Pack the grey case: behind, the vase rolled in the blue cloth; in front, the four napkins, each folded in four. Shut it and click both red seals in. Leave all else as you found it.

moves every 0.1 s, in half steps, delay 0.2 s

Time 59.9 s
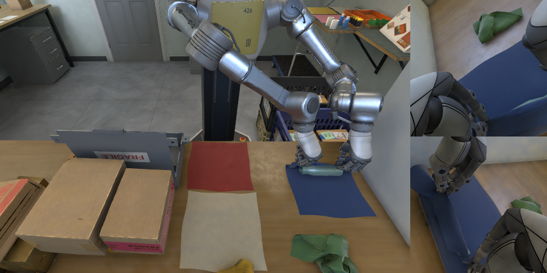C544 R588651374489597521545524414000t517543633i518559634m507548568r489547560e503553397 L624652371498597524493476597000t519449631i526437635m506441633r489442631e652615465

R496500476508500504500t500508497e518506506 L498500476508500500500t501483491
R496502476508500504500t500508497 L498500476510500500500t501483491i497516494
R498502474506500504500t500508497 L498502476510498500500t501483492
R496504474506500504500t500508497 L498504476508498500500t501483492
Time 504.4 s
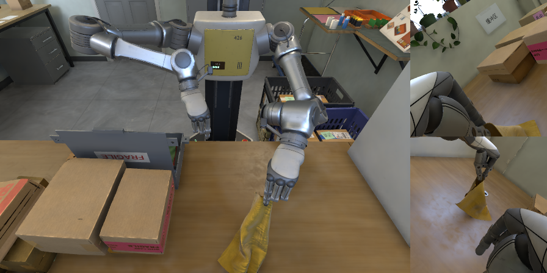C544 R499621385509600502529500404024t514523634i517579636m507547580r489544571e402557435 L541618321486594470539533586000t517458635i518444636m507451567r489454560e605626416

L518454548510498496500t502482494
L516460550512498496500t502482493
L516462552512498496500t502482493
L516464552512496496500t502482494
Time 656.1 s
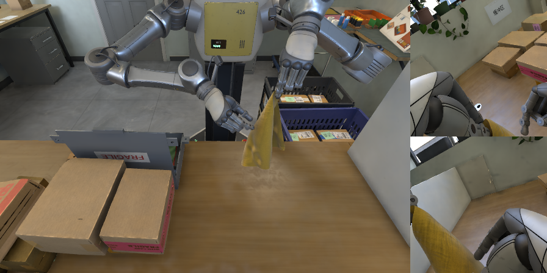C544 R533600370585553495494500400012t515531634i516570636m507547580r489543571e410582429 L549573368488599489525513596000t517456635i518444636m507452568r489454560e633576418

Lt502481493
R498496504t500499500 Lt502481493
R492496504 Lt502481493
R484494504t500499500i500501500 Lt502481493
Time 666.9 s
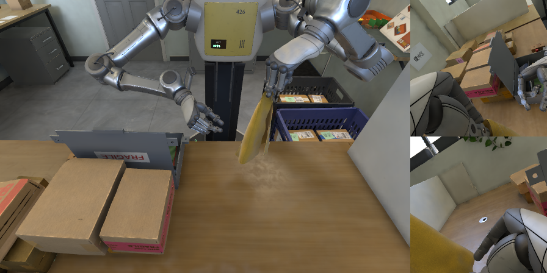C544 R512614382587547484482500402009t516532634i517569636m507547580r489543571e394597454 L544573369491600501588508547000t517456635i518444636m507452568r489454560e633574417

L500498504500518498500t502481493
L500498504498518498500t502481493
L500498502498518498500t502481493
L500498502500518498500t502481493
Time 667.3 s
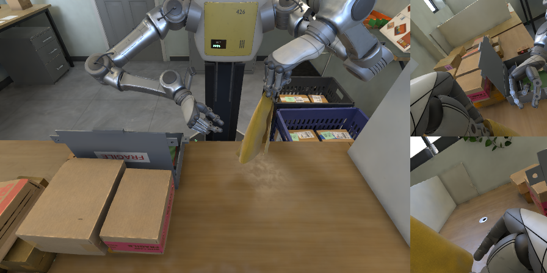C544 R511614382587547484482500402009t516532634i517569636m507547580r489543571e394597454 L544573369493600502594506535000t517456635i518444636m507452568r489454560e631573416

L500498502500518498500t502481493
L502498502498518498500t502481493
L502496504498518498500t502481493
L500496504500518498500t502481493
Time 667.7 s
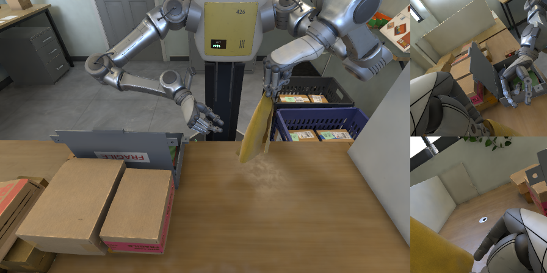C544 R511614382587547484482500402009t516532634i517569636m507547580r489543571e394597454 L544573369494600502598505522000t517456635i518444636m507452568r489454560e629572415

L500498502500518498500t502481493
L500500502498518498500t502481493
L500498502498516498500t502481493
L500498502498516498500t502481493
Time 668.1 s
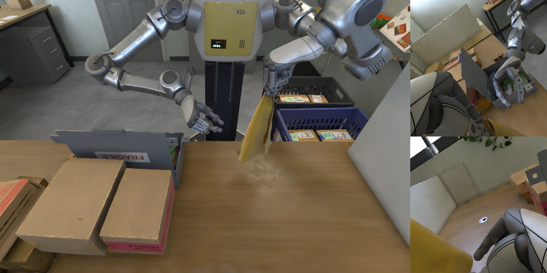C544 R511614382587547484482500402009t516532634i517569636m507547580r489543571e394597454 L544573369496600502600504508000t517456635i518444636m507452568r489454560e627571414

L500498502498518498500t502481493
L500498504500518498500t502481493
L502498504500518498500t502481493
L500498502498518498500t502481493
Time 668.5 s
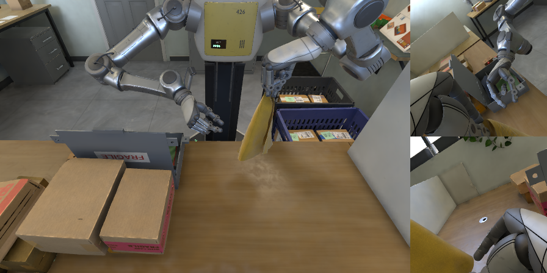C544 R511614382587547484482500402009t516532634i517569636m507547580r489543571e394597454 L544573369498600502600502495000t517456635i518444636m507452568r489454560e625570412

L500498502498518498500t502481493
L500498504498518498500t502481493
L502498502500518498500t502481493
L502498502500518498500t502481493
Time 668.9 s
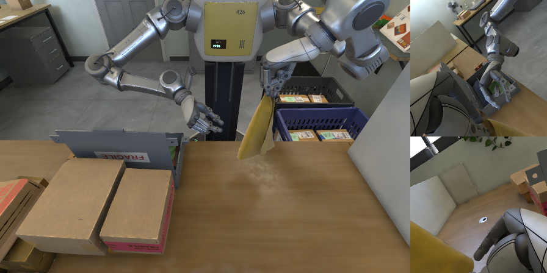C544 R511614382587547484482500402009t516532634i517569636m507547580r489543571e394597454 L543573369499600501598501482000t517456635i518444636m507452568r489454560e622568411

L500498502500518498500t502481493
L500498502498518500500t502481493
L502498504500518500500t502481493
L504498504500518500500t502481493e494484496
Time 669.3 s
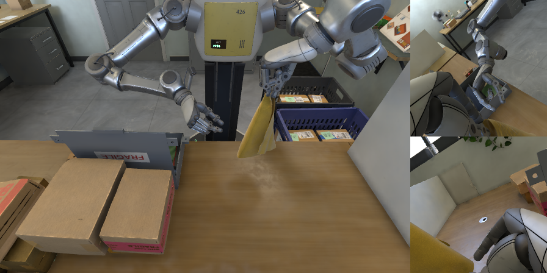C544 R511614382587547484482500402009t516532634i517569636m507547580r489543571e394597454 L544573369500600500595500468000t517456635i518444636m507452568r489454560e619567409

L506498502500518500500t502481493
L506498502500518500500t502481493e496476496
L504498502500518500500t502481493
L506498502500518500500t502481493e496480498
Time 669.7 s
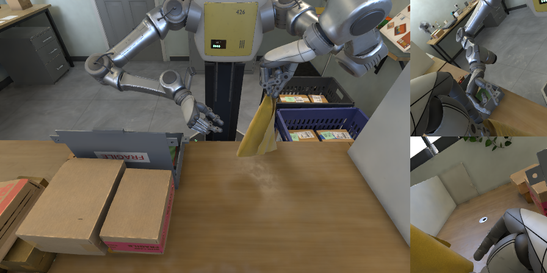C544 R511614382587547484482500402009t516532634i517569636m507547580r489543571e394597454 L544573369500600500590500455000t517456635i518444636m507452568r489454560e618563409

L506498502500518500500t502481493
L508498502500518500500t502481493e492480496
L506498502500518500500t502481493e492478496
L508496502500516500500t502481493
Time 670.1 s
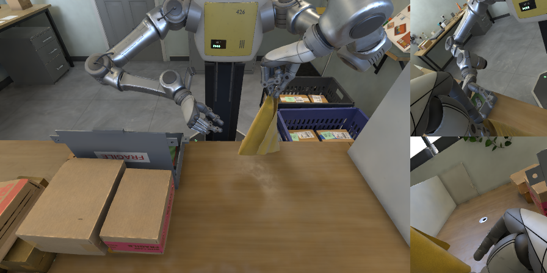C544 R511614382587547484482500402009t516532634i517569636m507547580r489543571e394597454 L545573369500600501583500444000t517456635i518444636m507452568r489454560e617559408

L508498502500518500500t502481493e492484494
L508498502498518500500t502481493e492480496
L508498504500518500500t502481493e490480496
L508498502500518498500t502481493e486482496
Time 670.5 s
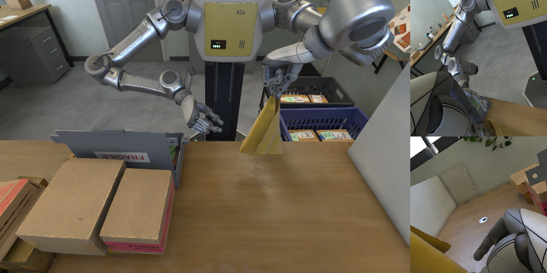C544 R511614382587547484482500402009t516532634i517569636m507547580r489543571e394597454 L547573368500600500574500433000t517456635i518444636m507452568r489454560e617555408

L508498502500516500500t502481493e488480494
L506500502500512500500t502481493e492484498
L506500502500508500500t502481493
L504496502500506500500t502481493e492490498
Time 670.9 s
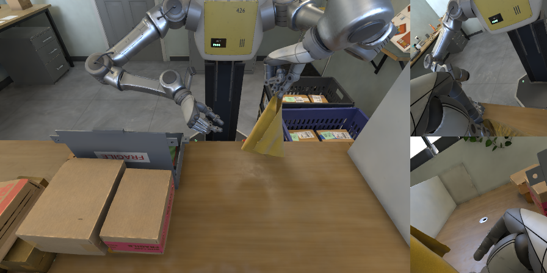C544 R511614382587547484482500402009t516532634i517569636m507547580r489543571e394597454 L548573368500600500566500425000t517456635i518444636m507452568r489454560e615552408

Lt502481493e494492498
Lt502481493
Lt502481493
Lt502481493
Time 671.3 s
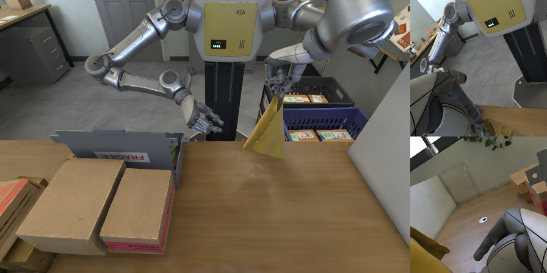C544 R511614382587547484482500402009t516532634i517569636m507547580r489543571e394597454 L548573368500600500564500423000t517456635i518444636m507452568r489454560e615550408

Lt502481493
Lt502481493
L504498504t502481493
Lt502481493
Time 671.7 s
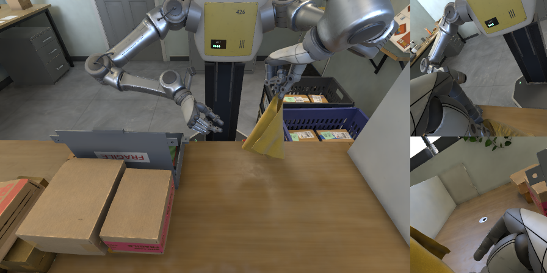C544 R511614382587547484482500402009t516532634i517569636m507547580r489543571e394597454 L548573368500600500564500423000t517456635i518444636m507452568r489454560e615550408

Lt502481493
Lt502481493
Lt502481493
Lt502481493
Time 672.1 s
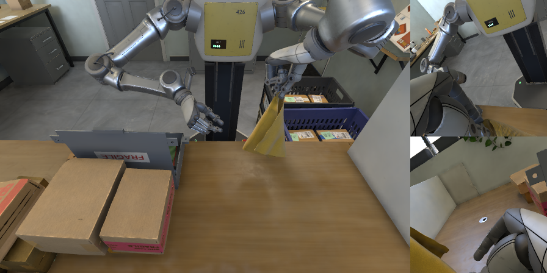C544 R511614382587547484482500402009t516532634i517569636m507547580r489543571e394597454 L549573368500600500564500423000t517456635i518444636m507452568r489454560e616550408

Lt502481493
Lt502481493
Lt502481493
Lt502481493
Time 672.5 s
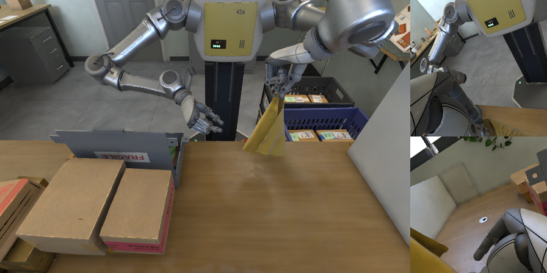C544 R511614382587547484482500402009t516532634i517569636m507547580r489543571e394597454 L549573368500600500564500423000t517456635i518444636m507452568r489454560e616550408

Lt502481493
Lt502481493
Lt502481493
Lt502481493
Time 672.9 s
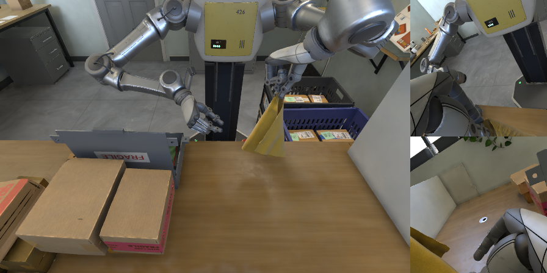C544 R511614382587547484482500402009t516532634i517569636m507547580r489543571e394597454 L549573368500600500564500423000t517456635i518444636m507452568r489454560e616550408

Lt502481493
Lt502481493
Lt502481493
Lt502481493
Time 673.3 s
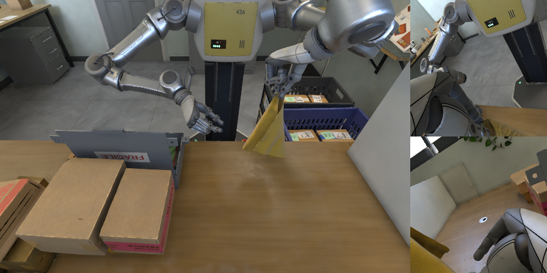C544 R511614382587547484482500402009t516532634i517569636m507547580r489543571e394597454 L549573368500600500564500423000t517456635i518444636m507452568r489454560e616550408

Lt502481493
Lt502481493
Lt502481493
Lt502481493
Lt502481493
Lt502481493
Lt502481493
Lt502481493
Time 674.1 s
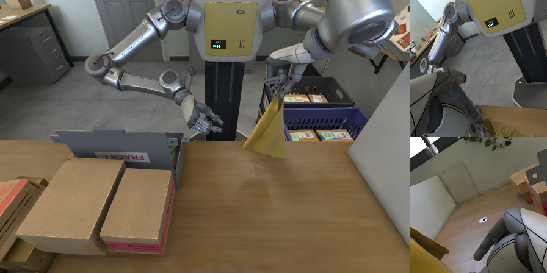C544 R511614382587547484482500402009t516532634i517569636m507547580r489543571e394597454 L549573368500600500564500423000t517456635i518444636m507452568r489454560e616550408

Lt502481493
Lt502481493
Lt502481493
Lt502481493
Lt502481493
Lt502481493
Lt502481493
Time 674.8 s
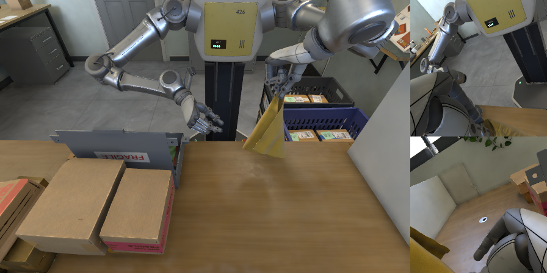C544 R511614382587547484482500402009t516532634i517569636m507547580r489543571e394597454 L549573368500600500564500423000t517456635i518444636m507452568r489454560e616550408

Lt502481493
Lt502481493
Lt502481493
Lt502481493
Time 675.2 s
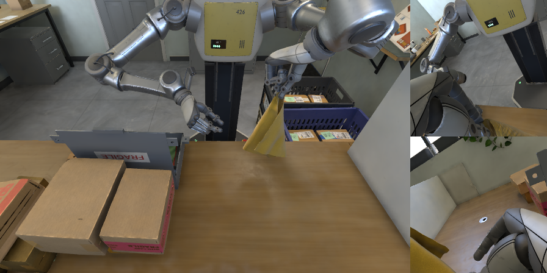C544 R511614382587547484482500402009t516532634i517569636m507547580r489543571e394597454 L549573368500600500564500423000t517456635i518444636m507452568r489454560e616550408

Lt502481493
Lt502481493
R502498496500498500500 Lt502481493
R502500488500496498500 Lt502481493
R502502476500496494500 Lt502481493
R502502466498494492500 Lt502481493
R506502460498490490500 Lt502481493
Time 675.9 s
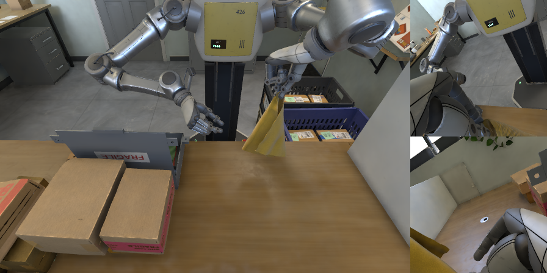C544 R512614380588546486484500401009t516532634i517569636m507547580r489543571e394597453 L549573368500600500564500423000t517456635i518444636m507452568r489454560e616550408

R510502456498488488500 Lt502481493
R516504458498488488500 Lt502481493
R520504462500488488500 Lt502481493
R522502466500490488500 Lt502481493
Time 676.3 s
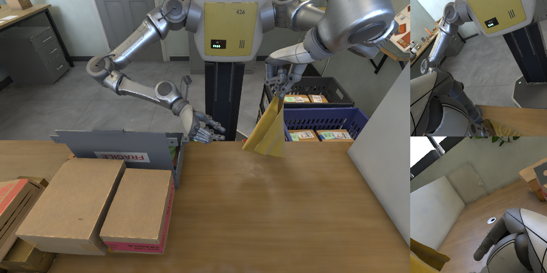C544 R513614371592538492492500400009t516532634i517569636m507547580r489543571e398600450 L549573368500600500564500423000t517456635i518444636m507452568r489454560e616550408

R524504472498492490500 Lt502481493
R530506476498494492500 Lt502481493
R536504476500494492500 Lt502481493
R540504480500494492500 Lt502481493
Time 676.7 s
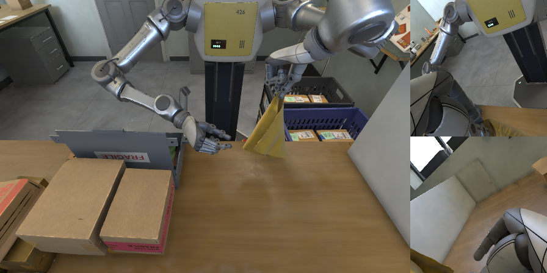C544 R518616364595531499499500400009t516532634i517569636m507547580r489543571e404603445 L549573368500600500564500423000t517456635i518444636m507452568r489454560e616550408

R538504486500496494500 L502500502t502481493
R532502492500498496500 Lt502481493
R524502496500498496500 Lt502481493
R514500498 Lt502481493
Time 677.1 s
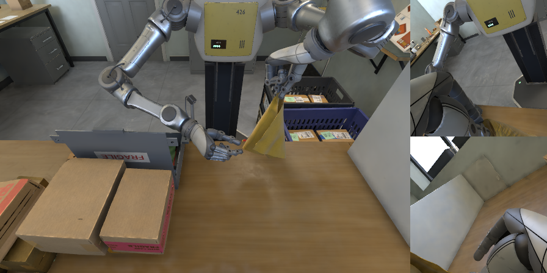C544 R526617360597525504504500400009t516532634i517569636m507547580r489543571e411606441 L549573368500600500564500423000t517456635i518444636m507452568r489454560e616550408

Lt502481493
Lt502481493
Lt502481493
Lt502481493
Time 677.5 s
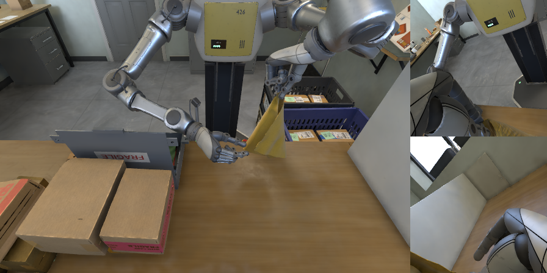C544 R529617359597524504505500400009t516532634i517569636m507547580r489543571e413607440 L549573368500600500564500423000t517456635i518444636m507452568r489454560e616550408

Lt502481493
Lt502481493
Lt502481493
R504500504 Lt502481493
R508500504 Lt502481493
R512500502 Lt502481493
R516502502 Lt502481493
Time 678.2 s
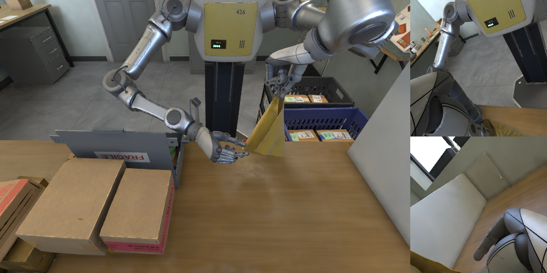C544 R530617359597524504504500400009t516532634i517569636m507547580r489543571e414608440 L549573368500600500564500423000t517456635i518444636m507452568r489454560e616550408

R518504504 Lt502481493
R520504504 Lt502481493
R522502504 Lt502481493
R522502504 Lt502481493
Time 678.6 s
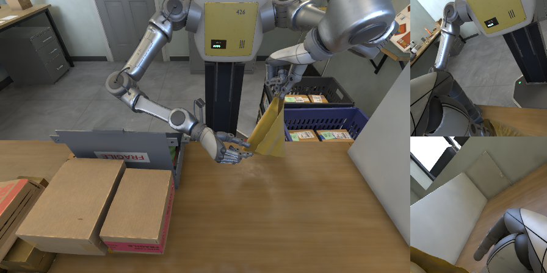C544 R533618359597524504504500400009t516532634i517569636m507547580r489543571e417610439 L549573368500600500564500423000t517456635i518444636m507452568r489454560e616550408

R522504502 Lt502481493
R520504502 Lt502481493
R518504504 Lt502481493
R516502504 Lt502481493
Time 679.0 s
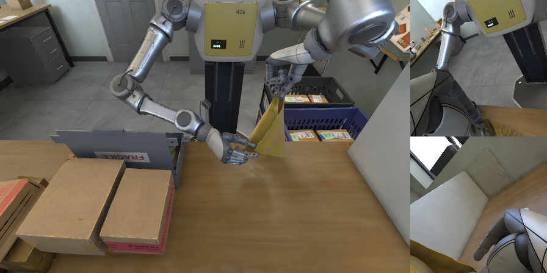C544 R538619359597524504504500400009t516532634i517569636m507547580r489543571e420612438 L549573368500600500564500423000t517456635i518444636m507452568r489454560e616550408

R512500504 Lt502481493
R508500502 Lt502481493
R504500502 Lt502481493
R502498502 Lt502481493
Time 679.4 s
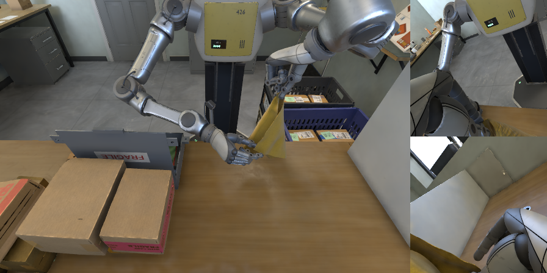C544 R541620359597524504504500400009t516532634i517569636m507547580r489543571e423613438 L549573368500600500564500423000t517456635i518444636m507452568r489454560e616550408

Lt502481493
Lt502481493
Rt500502500i500498500 Lt502481493
R500496504t500505499i500494499m500500499 Lt502481493
Rt500502500i500497500m500501500 Lt502481493
R500494506t500501500i500498500 Lt502481493
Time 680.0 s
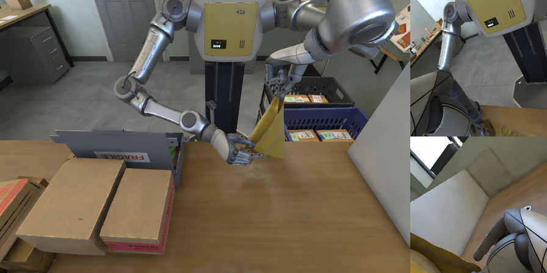C544 R541620360597524504504500400006t516534634i517567636m507547580r489543571e423614438 L549573368500600500564500423000t517456635i518444636m507452568r489454560e616550408

Rt500505499i501494499m500500499r500500499 Lt502481493
R500496504t500501500i500499500m500499500r500500501 Lt502481493
Ri500502500r500500501 Lt502481493
Rm500500501 Lt502481493
